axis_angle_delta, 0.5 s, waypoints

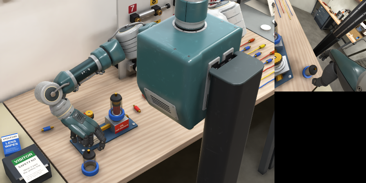R 320 131 131, 0 -1 -100, -88 -48 0, 73, tips 15 3 124, 24 91 125, 7 91 125, -10 40 66, -21 39 60. Base. Camera -480 708 1136, 55 -55 -63, -71 -71 1

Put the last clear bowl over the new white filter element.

position: 0.0 0.0 -1.2; rotation: 0.58 0.03 0.81 0.5; gripper: 7.4; thumb: -0.1 0.0 0.0; index: 0.0 0.0 0.0; middle: 0.0 0.0 0.0; ring: 0.0 0.0 0.0; little: 0.0 0.0 0.0
base: 0.0 0.0 0.0
